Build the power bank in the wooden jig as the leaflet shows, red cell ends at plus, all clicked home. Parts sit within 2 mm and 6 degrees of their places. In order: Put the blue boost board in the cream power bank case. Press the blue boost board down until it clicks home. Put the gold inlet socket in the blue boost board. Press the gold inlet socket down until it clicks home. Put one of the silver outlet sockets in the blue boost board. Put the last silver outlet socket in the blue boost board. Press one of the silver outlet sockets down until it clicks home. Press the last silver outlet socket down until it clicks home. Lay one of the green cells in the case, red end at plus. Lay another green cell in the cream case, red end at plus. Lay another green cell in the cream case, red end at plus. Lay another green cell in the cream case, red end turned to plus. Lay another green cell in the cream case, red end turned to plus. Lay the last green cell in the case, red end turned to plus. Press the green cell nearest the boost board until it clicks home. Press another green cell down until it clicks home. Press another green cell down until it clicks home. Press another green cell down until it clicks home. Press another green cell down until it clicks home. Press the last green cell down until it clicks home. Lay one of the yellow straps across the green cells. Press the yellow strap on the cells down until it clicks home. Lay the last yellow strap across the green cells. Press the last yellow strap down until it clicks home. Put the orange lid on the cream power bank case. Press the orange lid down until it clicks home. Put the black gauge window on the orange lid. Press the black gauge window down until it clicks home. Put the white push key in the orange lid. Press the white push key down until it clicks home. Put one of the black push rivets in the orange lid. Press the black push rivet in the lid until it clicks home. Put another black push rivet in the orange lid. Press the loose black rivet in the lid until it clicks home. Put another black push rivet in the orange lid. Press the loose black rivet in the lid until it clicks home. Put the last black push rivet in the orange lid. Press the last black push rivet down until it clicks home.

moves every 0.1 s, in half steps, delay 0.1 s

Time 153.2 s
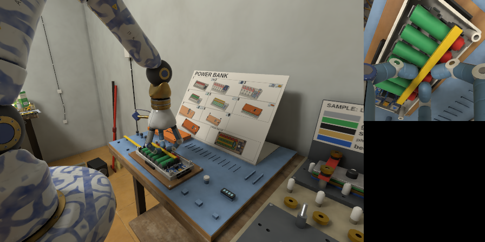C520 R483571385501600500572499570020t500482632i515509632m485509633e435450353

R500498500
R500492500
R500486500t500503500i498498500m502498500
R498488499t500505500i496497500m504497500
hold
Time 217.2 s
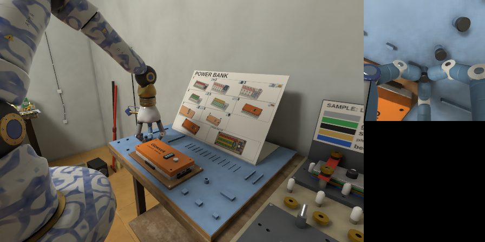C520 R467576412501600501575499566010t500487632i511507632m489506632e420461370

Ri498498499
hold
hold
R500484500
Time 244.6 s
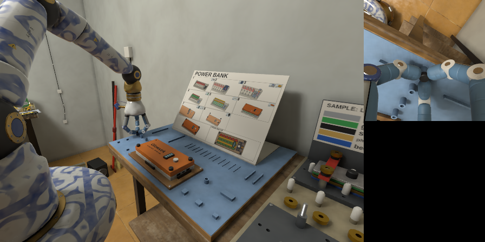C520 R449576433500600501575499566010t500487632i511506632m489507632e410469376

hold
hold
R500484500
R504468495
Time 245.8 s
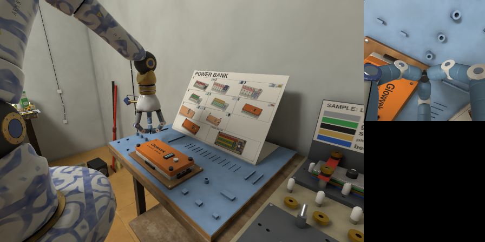C520 R470564407500600501575499566009t500488632i511506632m489506632e420455362

R515506481
hold
R500500500
hold
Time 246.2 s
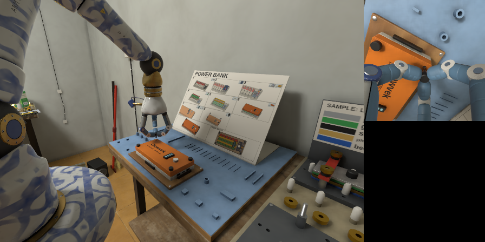C520 R474565402500600501575499566009t500488632i511506632m489506632e423454361

hold
R500504500
R500508500501500503500
R501512498
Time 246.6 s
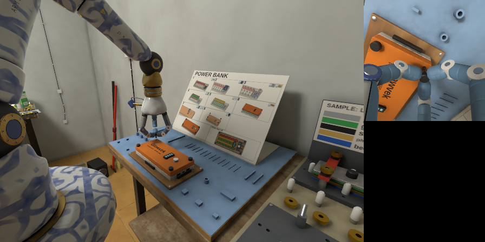C520 R474566402500600501575499566009t500488632i511506632m489506632e423454361

R503512499
R500512500
R500510500
R501510498
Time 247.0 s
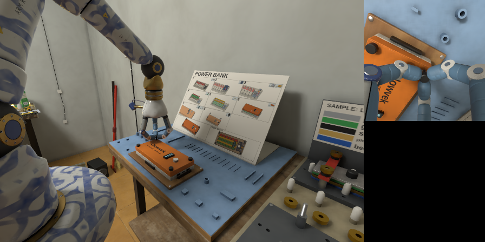C520 R474568402499600501575500566009t500488632i511506632m489506632e424455362

hold
R500502500
hold
Rt500503499m502498499
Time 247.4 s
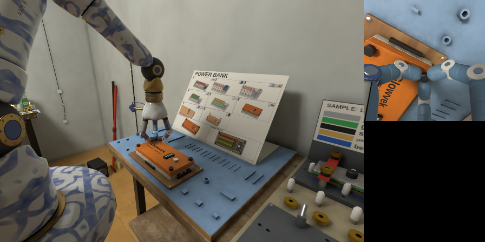C520 R474570402499600501575500566009t500488632i511506632m489506632e424456363

Rt500502499i498498498
Rt500501500i499499500m501499500
Rt500499500i501500500m500500499
Rt500498500i501501500m499501500
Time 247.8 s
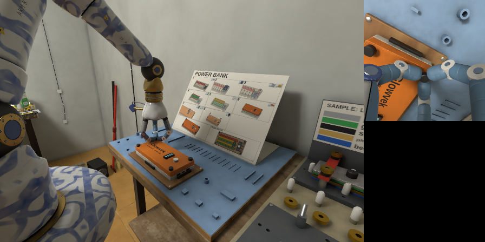C520 R474569402499600501575500566010t500488633i512506632m489506632e424456363

Rt500497500i502501500m498501500
Rm498501500
hold
Rt500499500
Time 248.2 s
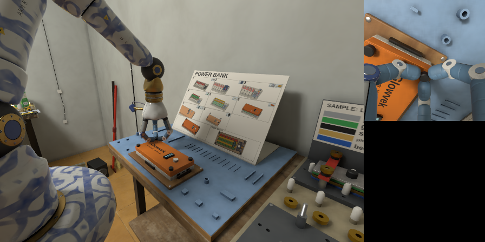C520 R474570402499600501575500566013t500485632i513507632m487507632e424456363

hold
Rt500499500
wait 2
R500488500
R500478500t500503500i498499500m502499500
R500482500t500505500i496498500m504498500
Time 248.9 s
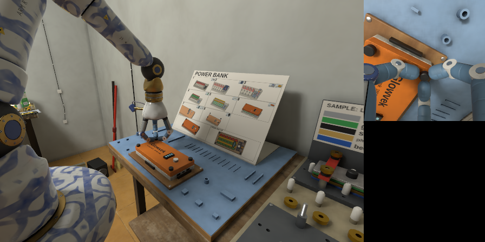C520 R474568402499600501575500566015t500484632i513507632m486508632e424455362

hold
R500500500499500497500t500504500i496498500m504498500
R500500500t500504500i496498500m504498500
Rt500504500i496498500
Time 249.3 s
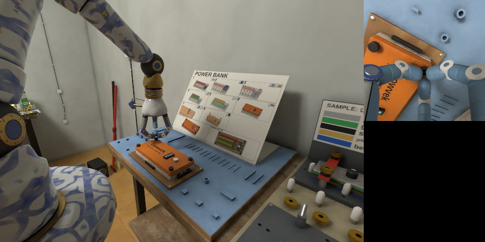C520 R474566402500600501575499566005t500489632i509505633m490506632e423454361

R500502500t500504500i496498500m504498500
R500508500t500505500i496498500m504498500
R500514500t500504500m504497500
R500516500t500503498i496497497m503498498
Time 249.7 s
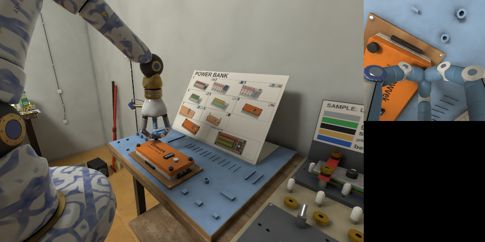C520 R474567402500600501575499566000t500493633i507504633m493504633e423455362

R500522500t500512491i484490486m515491487
R500522500t500520482i474485472m524485473
Rt500524477i470483463m529483464
Rt500523479i471483465m528484466
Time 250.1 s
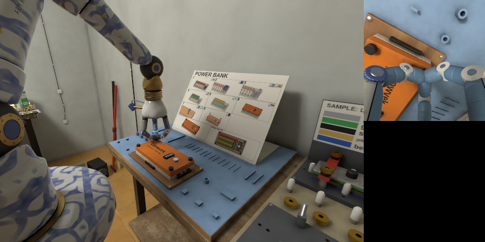C520 R474568402501600501575499566000t500495630i506504631m495504631e424455362

Rt500522480i471483466
Rm527484467
R500502500t500516486i477487476m521487477
R500488500t500505496i490494493m509494493
R497474497t500490502i507504501m493503501
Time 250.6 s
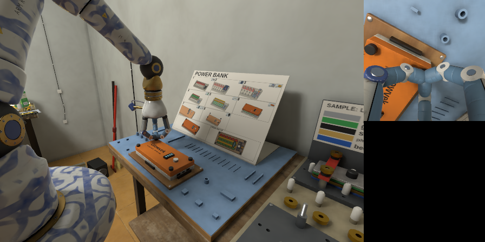C520 R474567402500600501575499566000t500495631i506503631m495504631e423455362

R492464492t500495502i503502502m496501502
R488462488t500491502i508504501m492504501
R486462487t500497501i503502501m497502501
R485462485t500493500i507504500m493504500e483482469
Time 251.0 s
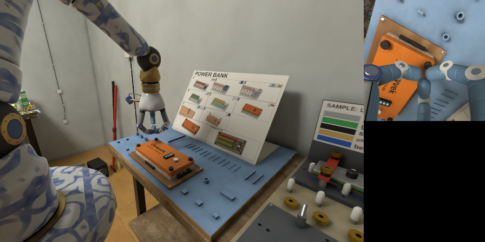C520 R472560400501600501575499566011t500486633i512507633m488506632e422450355

R484462486t500498500i502501500m498501500e484482467
R484462486t500494500i506503500m494504500
R485462485t500498500i502501500m498501500
R484462486t500493500i506504500m494504500
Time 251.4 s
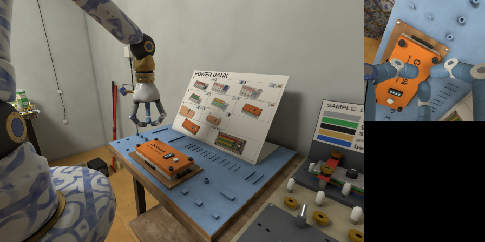C520 R469551396501600501575499566021t500481633i516509633m484509632e420446346

R484462486t500489500i509506500m491506500
R486464487t500486503i514508504m486508504
R488468488t500486507i516509510m484509510
R491476491t500485513i516509513m484509513
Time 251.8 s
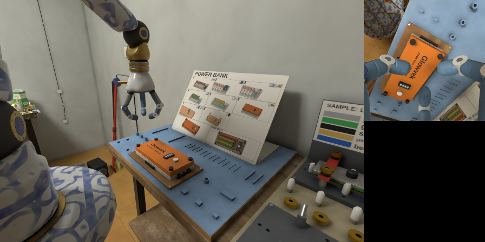C520 R465544394500600501575499566050t500467636i528516637m471517636e420442337

R494484495t500483510i517510510m484509510
R497492497t500481506i516509505m484509505
Rt500482502i516509502m484509502
R500498500t500482500i514508500m486508500
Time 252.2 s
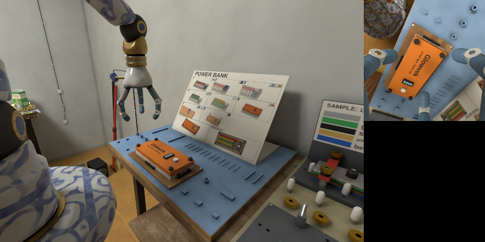C520 R465541393500600501576499565094t500446647i548528647m452528647e421442334

hold
R500500500m495503500
Rt500498500
hold
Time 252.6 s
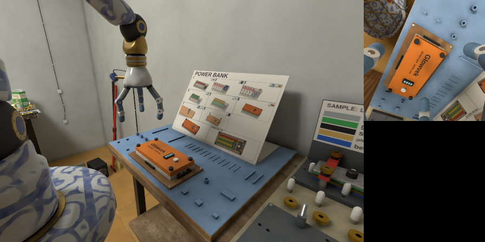C520 R465541393500600501576499566116t500434646i557533647m443533647e421442334

hold
hold
hold
hold
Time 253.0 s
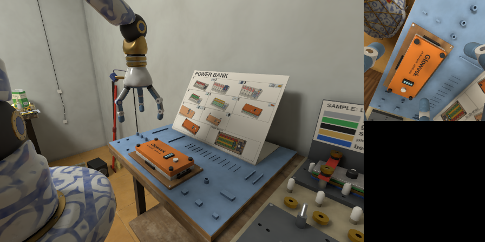C520 R465541393500600501576499566116t500434646i557533646m442533647e421442334

hold
hold
hold
hold
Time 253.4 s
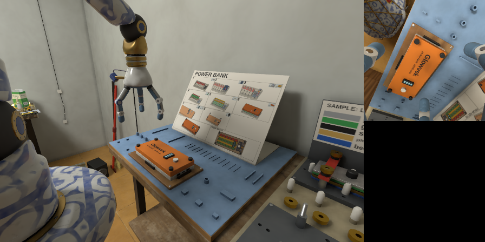C520 R465541393500600501576499566116t500434646i557533646m442533647e421442334

done
